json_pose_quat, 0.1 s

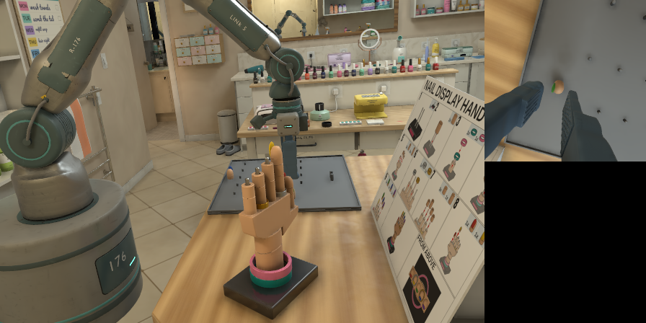R 530 213 953, 0 0 -100, -19 98 0, 29. Camera 688 -659 1291, -29 90 -33, 96 27 -10
{"arm": {"position": [0.530, 0.213, 0.953], "rotation": [0.001, 0.098, -0.995, 0.002], "gripper": 0.029}}

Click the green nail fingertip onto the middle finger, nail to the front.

{"arm": {"position": [0.530, 0.213, 0.945], "gripper": 0.030}}
